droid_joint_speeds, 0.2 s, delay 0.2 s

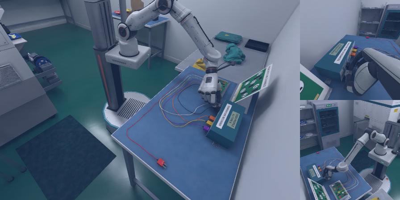R joints 8 50 81 -81 53 143, 804 -254 28, 52 -15 -84, -27 -96 0, 7, tips 25 46 155, 27 85 157, 9 64 90, -14 61 80, -31 59 73. Torso joints 567. Base. Camera 628 -948 615, -25 67 -70, 92 39 3

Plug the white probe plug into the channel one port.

[0.00, 0.03, -0.06, 0.02, 0.01, -0.04, 1.00, 0.000, 0.000, 0.000, 0.000, 0.000, 0.000, 0.000, 0.000, 0.000, 0.000, 0.000, 0.000, 0.000, 0.000, 0.000, 0.000, 0.000, 0.000, 0.00]
